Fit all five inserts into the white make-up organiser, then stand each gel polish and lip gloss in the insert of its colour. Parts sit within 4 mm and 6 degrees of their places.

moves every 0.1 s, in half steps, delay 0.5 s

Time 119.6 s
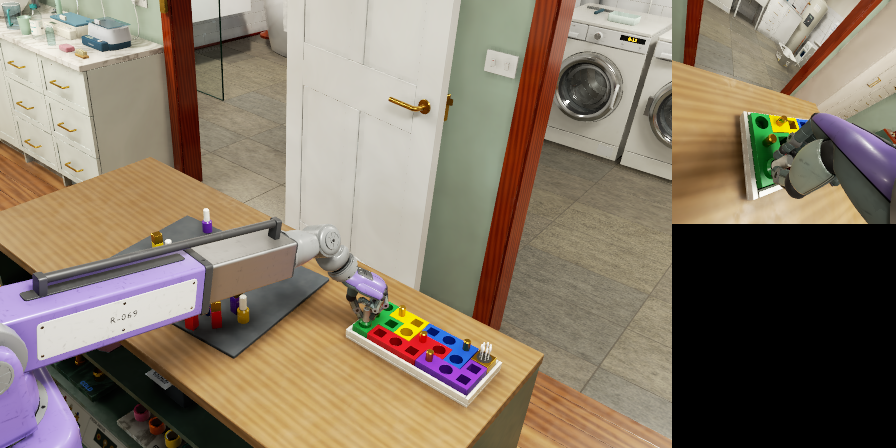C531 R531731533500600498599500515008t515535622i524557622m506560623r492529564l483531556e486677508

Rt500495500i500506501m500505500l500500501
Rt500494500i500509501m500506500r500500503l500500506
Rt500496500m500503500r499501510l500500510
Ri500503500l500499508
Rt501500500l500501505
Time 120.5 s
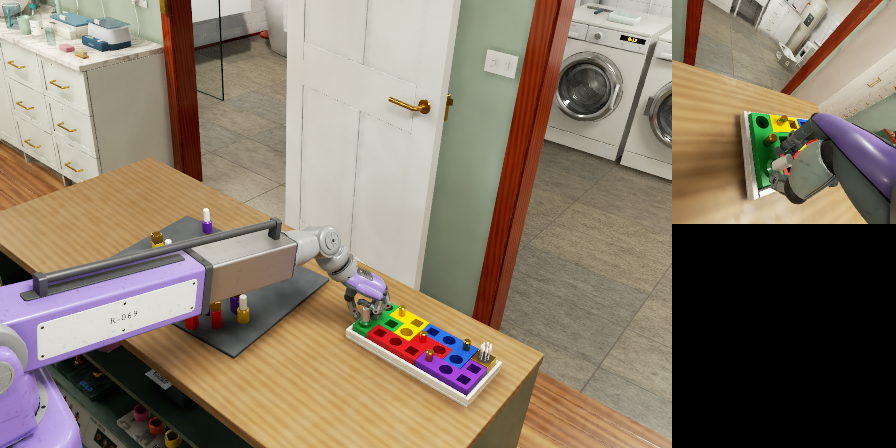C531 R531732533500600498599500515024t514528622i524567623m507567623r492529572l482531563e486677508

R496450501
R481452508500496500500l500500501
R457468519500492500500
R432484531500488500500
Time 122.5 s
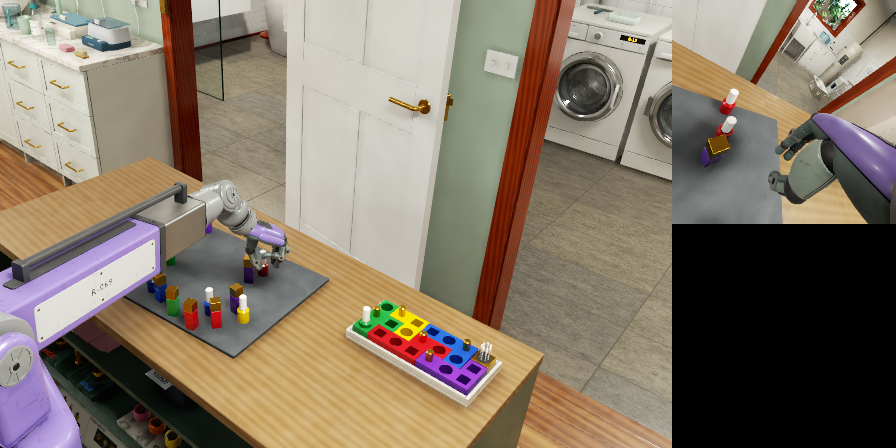C531 R468720563501600499587500549024t515528622i524567623m507567623r491532578l482532570e434667525

R403498545501482502500
R404498547501482502500
R401498547503484501500
R408498542503486501500
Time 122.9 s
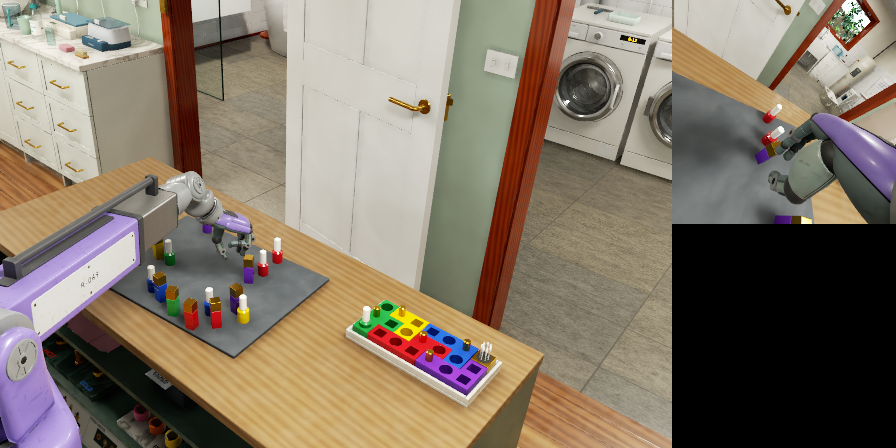C531 R447720574501600499581500558024t515528622i524567623m507567623r491532578l482532570e419667531

R416498539501486502500
R435498532501488502500
R456498520501492502500
R475498509501496502500
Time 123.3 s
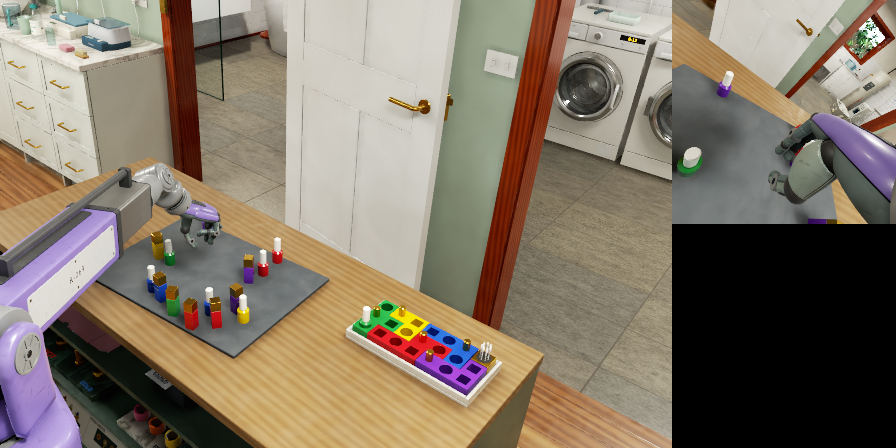C531 R427720584501600499573500568024t515528622i524567623m507567623r491532578l482532570e404667538

hold
hold
hold
hold
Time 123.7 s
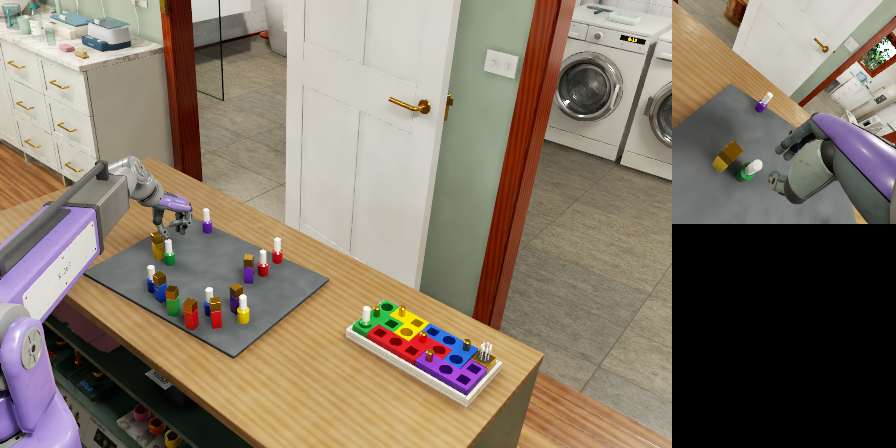C531 R410720592501600500567500574024t515528622i524567623m507567623r491532578l482532570e393667544

hold
hold
R503498498
hold
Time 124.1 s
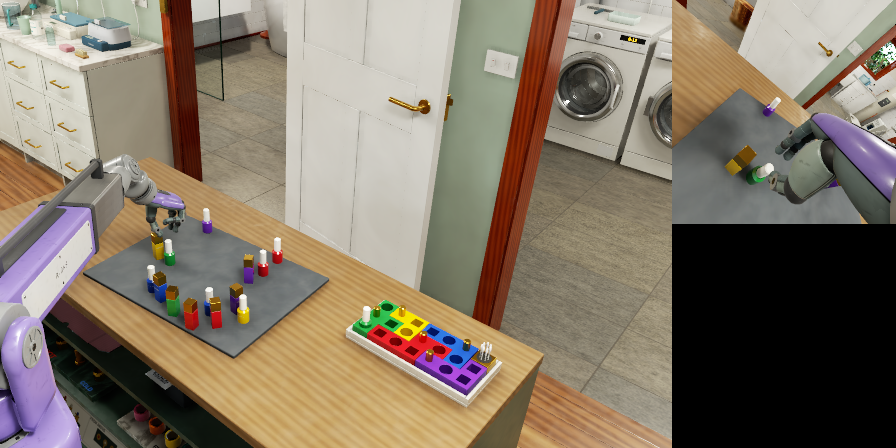C531 R408720593500600500566500575024t515528622i524567623m507567623r491532578l482532570e392667544

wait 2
R499512498
R499526498
R499542498
R499548498
R499540498
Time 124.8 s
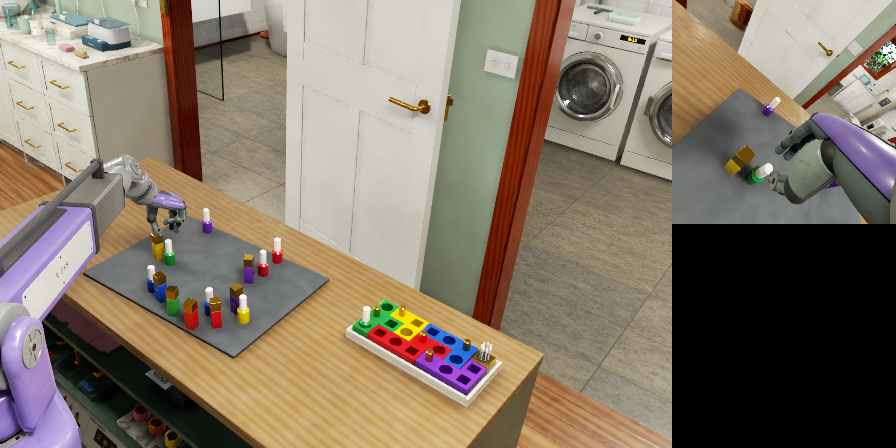C531 R409720593500600500566500575024t515528622i524567623m507567623r491532578l482532570e393667544

R500526500
R502512499
R501502497
hold
